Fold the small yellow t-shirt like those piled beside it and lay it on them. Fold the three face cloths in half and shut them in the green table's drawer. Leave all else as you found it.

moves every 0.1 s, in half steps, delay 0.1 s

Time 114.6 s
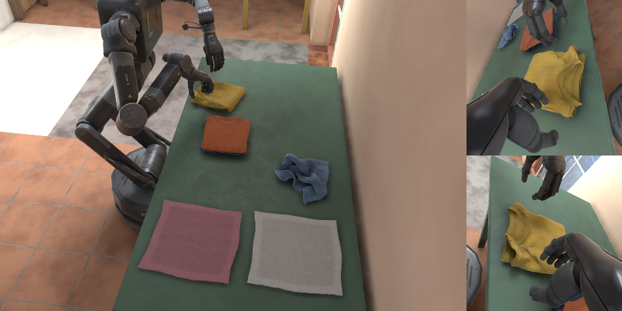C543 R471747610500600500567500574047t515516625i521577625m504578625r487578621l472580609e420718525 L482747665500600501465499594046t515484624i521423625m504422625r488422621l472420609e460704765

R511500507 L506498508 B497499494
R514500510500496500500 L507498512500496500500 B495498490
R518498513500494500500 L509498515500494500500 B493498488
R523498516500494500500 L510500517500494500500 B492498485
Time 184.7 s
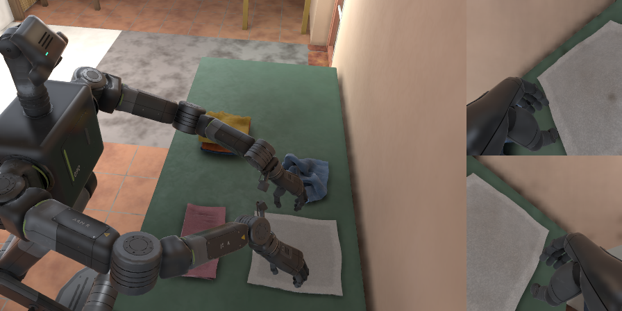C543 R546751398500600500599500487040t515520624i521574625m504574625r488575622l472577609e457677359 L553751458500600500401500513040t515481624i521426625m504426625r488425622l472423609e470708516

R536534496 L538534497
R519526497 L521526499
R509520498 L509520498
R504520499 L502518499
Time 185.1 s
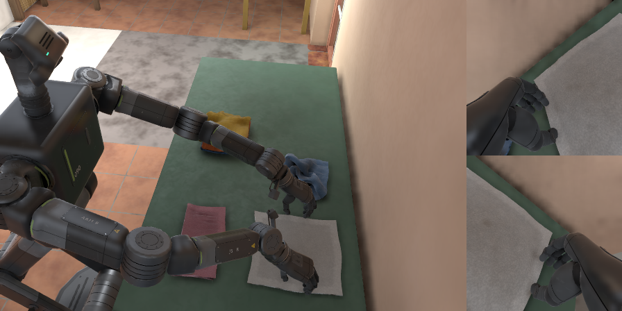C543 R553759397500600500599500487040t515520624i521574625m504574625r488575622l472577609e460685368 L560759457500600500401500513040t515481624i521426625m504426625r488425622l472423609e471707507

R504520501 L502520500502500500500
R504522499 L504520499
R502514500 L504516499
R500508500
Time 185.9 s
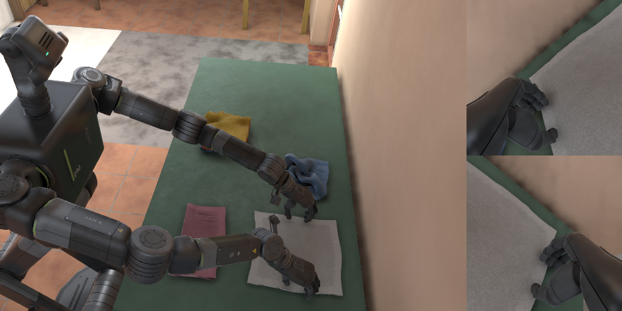C543 R554763397500600500599500487040t515520624i521574625m504574625r488575622l472577609e460688371 L562763457500600500401500513040t515481624i521426625m504426625r488425622l472423609e471707503

hold
hold
R498496501
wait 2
R496498501
R496500501 L498500501
R496504499 L498504501
R498506500 L496506501
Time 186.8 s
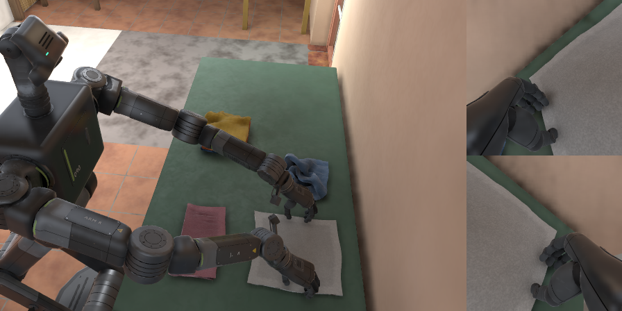C543 R554764397500600500599500487040t515520624i521574625m504574625r488575622l472577609e460689372 L562764457500600500401500513040t515481624i521426625m504426625r488425622l472423609e471707503

R498504501 L496506499
R498504501 L498504500
R496504499 L498504501
R498506500 L498506501
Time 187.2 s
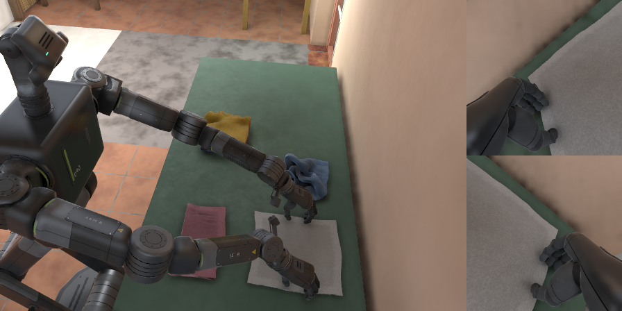C543 R554765397500600500599500487040t515520624i521574625m504574625r488575622l472577609e460689372 L562765457500600500401500513040t515481624i521426625m504426625r488425622l472423609e471707503

hold
R498506501
Lt500499500
hold
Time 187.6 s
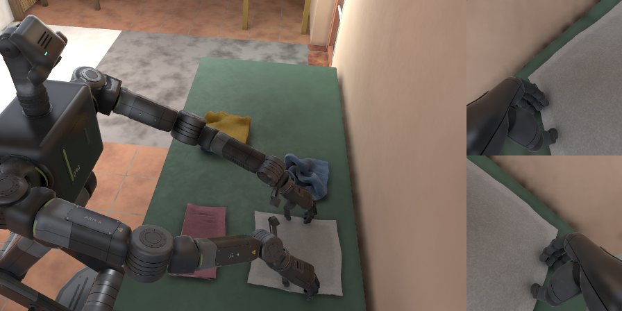C543 R554765397500600500599500487040t515519624i521574625m504574625r488575622l472577609e460690373 L562765457500600500401500513040t515481624i521426625m504426625r488425622l472423609e471707502

hold
Rt500506500i500496500m500496500r500495500l500494500 Lt500495500i500504500m500505500r500505500l500505500
hold
Ri500496500m500496500r500495500l500494500 L496506501t500495500r500505500l500505500
Rt500505500i500496500m500496500r500495500l500495500 Lt500496500i500504500m500505500r500505500l500505500
Rt500505500i500496500m500496500r500495500l500495500 Lt500496500i500504500r500505500l500505500
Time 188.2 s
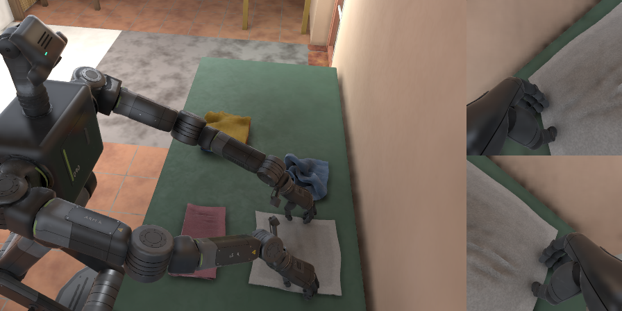C543 R554765397500600500599500487032t515523624i521571625m504570625r488569622l472570609e460690373 L562765457500600500401500513032t515477624i521429625m504431625r488431622l472428609e471707502

Rt500505500i500496500m500496500r500495500l500495500 Lt500496500m500505500r500505500l500505500
Rt500505499i500496500m500496500r500495500l501495500 L497508503t500495500i500504500m500505500r500506500l500505500
Rt500506499i500496500m500496500r500495500l501495500 Lt500495500i500504500m500505500r500506500l500505500
Rt500505500i500496500m500496500r500495500l500495500 Lt501495500i500504500m500505500r500506500l500505500
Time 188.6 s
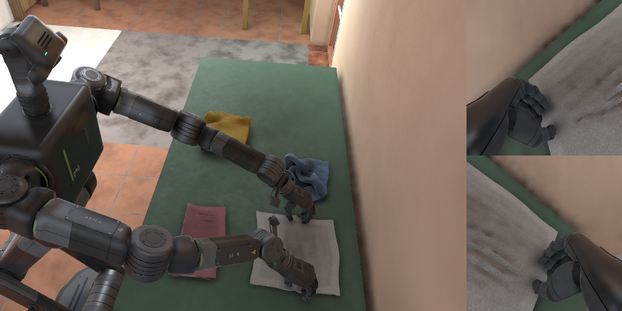C543 R554765397500600500599500487025t515526625i521567625m504566625r488564622l472565609e460690373 L562765457500600500401500513025t514475624i521433625m504436625r488436622l472434609e471707502

Ri500495500m500496500r500495500l500495500 Lt501495500i500504500m500505500r500506500l500505500
Rt500504500i500495500m500496500r500495500l500495500 L495506503t501494500i500504500m500505500r500506500l501505500
Rt500505500i500495500m500496500r500495500l500495500 Lt500494500i500504500m500505500r500506500l501505500
Rt500506500i500494500m500496500r500495500l500495500 Lt500494500i500504500m500505500r500506500l500505500
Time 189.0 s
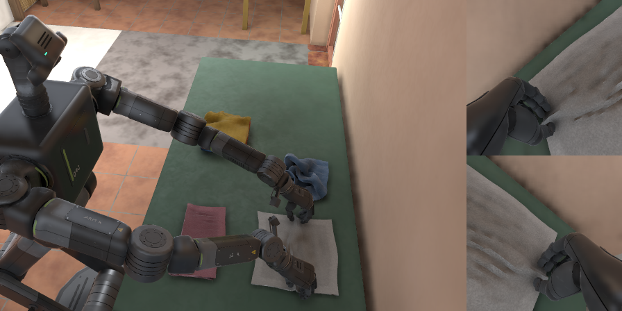C543 R554765397501600500599499487016t515531624i521562626m504561625r488557622l472558609e460690373 L562765457500600500401500513014t515469625i521438625m504442625r487445622l472441609e471707502

Rt500505500i500494500m500496500r500495500l500495500 Lt500494500i500504500m500505500r500506500l500505500
Rt500505500i500494500m500496501r500495500l500495500 L497508503t500493499i500504500m500505500r500506500l500505500
Rt500506500i500493500m500496501r500495500l500495500 Lt500493499i500504500m500505500l500505500
Rt500506500i500493499m500495500r500495500 Lt500492499i500505500m500506499l500505500
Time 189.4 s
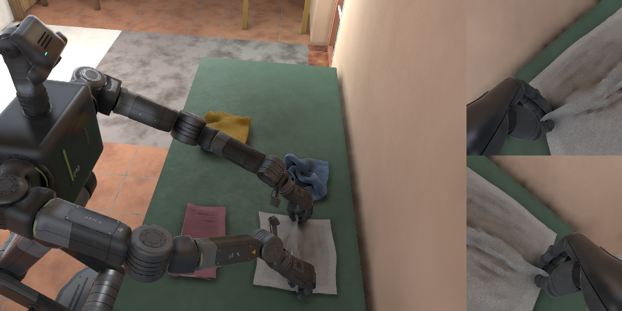C543 R554765397501600500599499487006t515535625i521557626m504557626r488551622l472552609e460690373 L562765457500600500401500513005t514465625i521442625m504447626r487452622l472447609e471707502

Rt500508499i500491498m500493499 L497506503t501497499i500505500m500504499l500503500
Rt500503499i499495499m500493499 Li500506500m500501499
Rm500493499 Li500507499
Rt500507498i499494498m500497498 Li500508498
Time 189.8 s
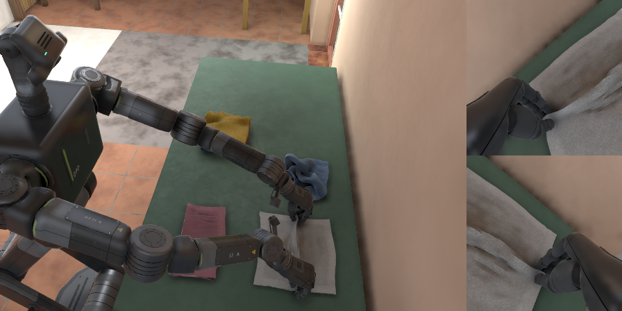C543 R554765397501600500599499487003t515536626i522554627m504554627r488547622l472549609e460690373 L562765457500600500401500513003t515465625i521445626m504448626r487453622l472451609e471707502

R494506501t503525491i499486495m500494496 Lt501488496i500507497m500504498
Rt505541480i498478490m501490494 L495508503t503470488i499515493m501508496
R496506499t508551469i497473485m501487492 Lt506456476i498523488m501512494
Lt507453472i497526486m501513493
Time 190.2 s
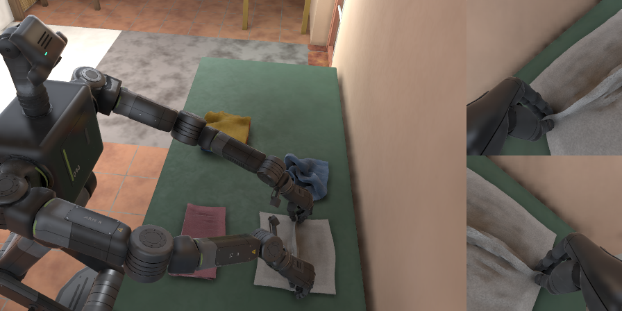C543 R554765397500600500599500487000t514537625i522551626m504551625r488547622l472549609e460690373 L562765457500600500401500513000t515463625i522448626m505449625r487454622l472451609e471707502

Rt508549470 L497506503
hold
hold
Li497527486
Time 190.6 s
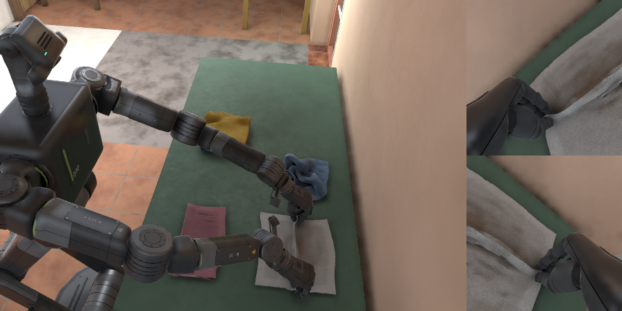C543 R554765397500600500599500487000t515539625i522553626m507552626r488547622l472549609e460690373 L561765457500600500401500513000t515462624i521447626m503450625r487454622l472451609e471707502

L499508504
hold
hold
R498508500
hold
R498506500 L497506503
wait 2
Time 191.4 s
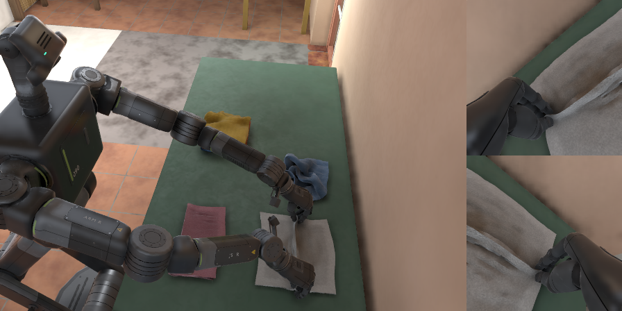C543 R554765397500600500599500487000t515539625i522553626m507552626r488547622l472549609e460690373 L562765457500600500401500513000t515462624i521448626m503450625r487454622l472451609e471707502

R496506499
L497508503
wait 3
R496492499 L495492505
R494476501 L493478504
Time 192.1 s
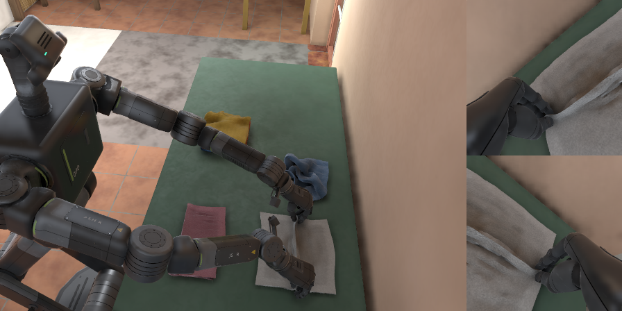C543 R554765397501600500599499487000t515539625i522553626m507552626r488547622l472549609e460690373 L562765457500600500401500513000t515462624i521448626m503450625r487454622l472451609e471707502

R492464500 L493466504
R492458500 L493458502
R490460500500498502500 L491456504500498500500
R490458500 L491456502
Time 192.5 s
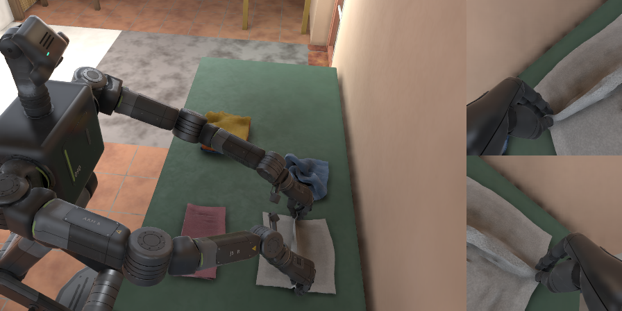C543 R553759398500600500599500487000t515539625i522553626m507552626r488547622l472549609e460685368 L561759457500600500401500513000t515461624i522447626m503450625r487454622l472451609e471707506

R485454501 L487452503
R481448502 L481448503
R477444503e493462471 L474444504
R474444504e492460473 L474444504
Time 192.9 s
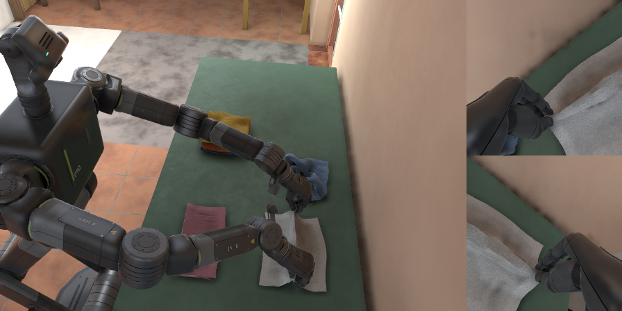C543 R550749398499600500599501488000t515539625i522553626m507552626r488547622l472549609e459679362 L558749457500600500401500512000t515461624i522447626m503450625r487454622l472451609e472705511

R472446504500500500500 L476444504
R472448504 L474448504
R462454505 L460456505
R447466506 L447468507e490502539
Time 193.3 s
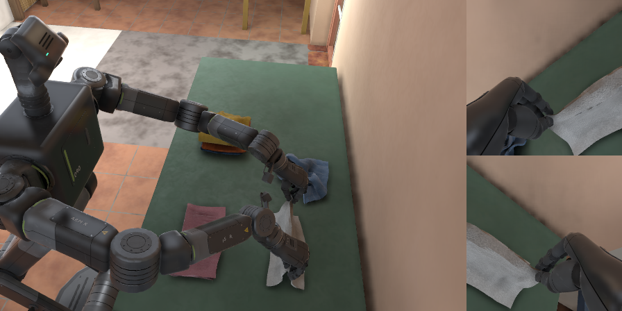C543 R546740398500600500599500488000t515539625i522553626m507552626r488547622l472549609e457673358 L554740458500600500401500512000t515461624i522447626m503450625r487454622l472451609e472704515

R436472507 L438474509e489504543
R436472507 L436474509
R436474507 L436474509
R438476508e480478472 L438476508
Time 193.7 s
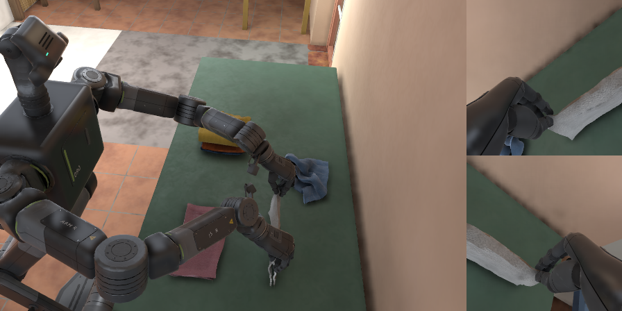C543 R535734400500600500599500488000t515539625i522553626m507552626r488547622l472549609e453668350 L542734460500600500401500512000t515461624i522447626m503450625r487454622l472451609e470705523

R440486508 L440486508
R443494507 L443496507
R445504505 L445502507
R447502506 L447502507
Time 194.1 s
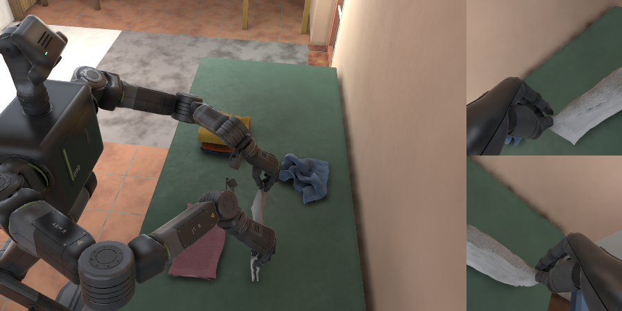C543 R522731401500600500599500488000t515539625i522553626m507552626r488547622l472549609e448665343 L529731461500600500401500512000t515461624i522447626m503450625r487454622l472451609e466708530

R447502507 L447502507
R447502507e487496485 L449502508
R466500504e492494492 L466500504
R485498501
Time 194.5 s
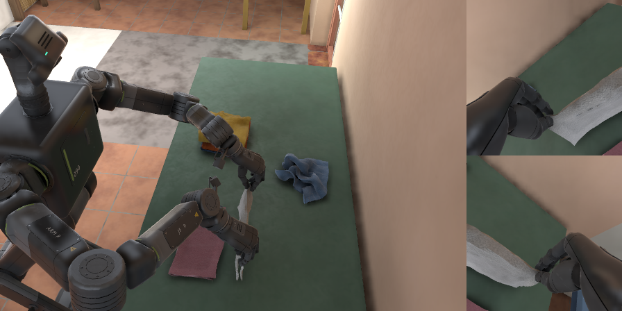C543 R511732403500600500599500488000t515539625i522553626m507552626r488546622l472549609e445665340 L519732462500600500401500512000t515461624i522447626m503450625r487454622l472451609e463710534

hold
R498504500
hold
L498496501
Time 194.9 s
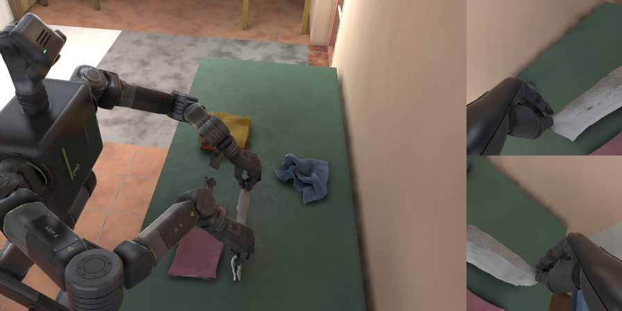C543 R511732403499600500599501488000t515539625i522553626m507552626r488546622l472549609e445665340 L518732462499600500401499512000t515461624i522447626m503450625r487454622l472451609e463709534

hold
hold
hold
hold
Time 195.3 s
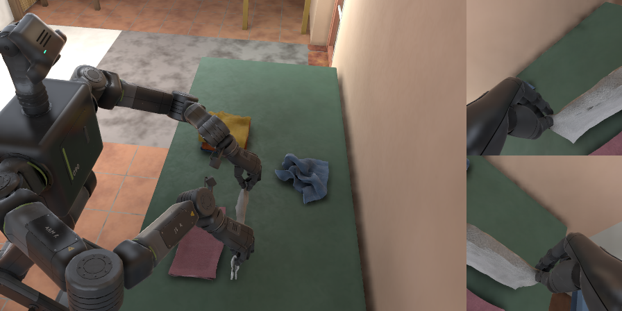C543 R511732403499600500599501488000t515539625i522553626m507552626r488546622l472549609e445665340 L518732462499600500401499512000t515461624i522447626m503450625r487454622l472451609e463709534

hold
hold
hold
hold
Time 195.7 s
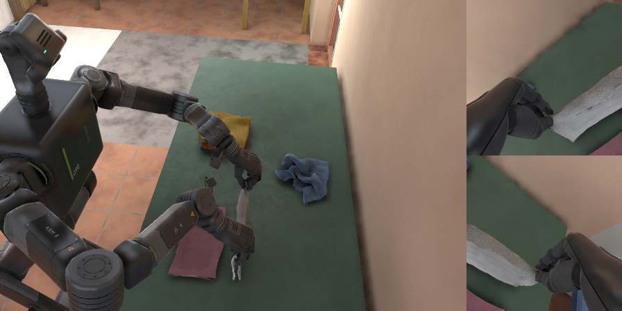C543 R511732403499600500599501488000t515539625i522553626m507552626r488547622l472549609e445665340 L518732462499600500401499512000t515461624i522447626m503450625r487454622l472451609e463709534

hold
hold
hold
hold
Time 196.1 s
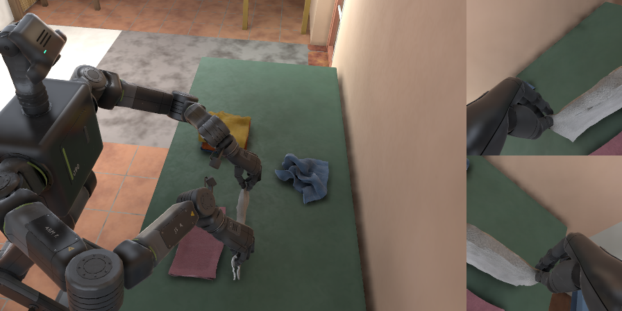C543 R511732403499600500599501488000t515539625i522553626m507552626r488547622l472549609e445665340 L518732462499600500401499512000t515461624i522447626m503450625r487454622l472451609e463709534

hold
hold
hold
hold
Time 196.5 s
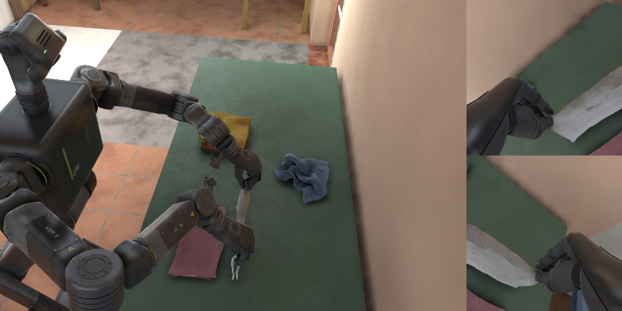C543 R511732403499600500599501488000t515539625i522553626m507552626r488547622l472549609e445665340 L518732462499600500401499512000t515461624i522447626m503450625r487454622l472451609e463709534

hold
hold
hold
hold
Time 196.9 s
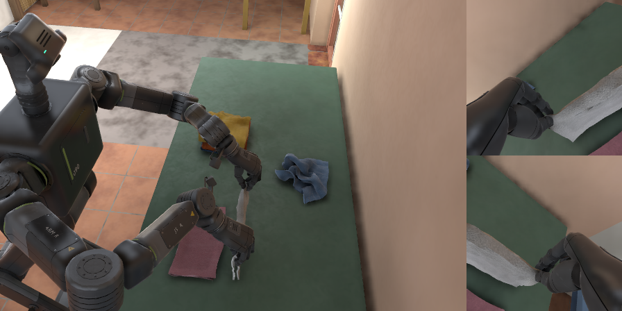C543 R511732403499600500599501488000t515539625i522553626m507552626r488547622l472549609e445665340 L518732462499600500401499512000t515461624i522447626m503450625r487454622l472451609e463709534

hold
hold
hold
hold
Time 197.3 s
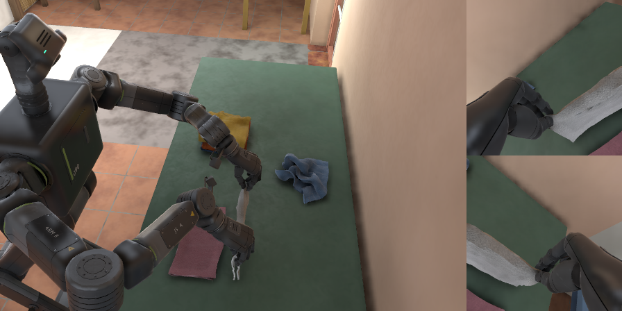C543 R511732403499600500599501488000t515539625i522553626m507552626r488546622l472549609e445665340 L518732462499600500401499512000t515461624i522447626m503450625r487454622l472451609e463709534

hold
hold
hold
hold
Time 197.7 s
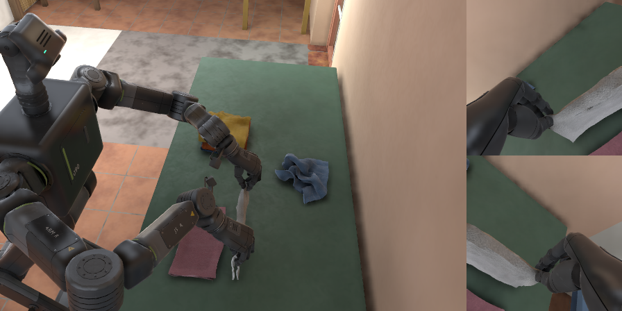C543 R511732403499600500599501488000t515539625i522553626m507552626r488547622l472549609e445665340 L518732462499600500401499512000t515461624i522447626m503450625r487454622l472451609e463709534

hold
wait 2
R491508502 L491508502e499514504
R483520502 L485518502
R479528501 L479526503
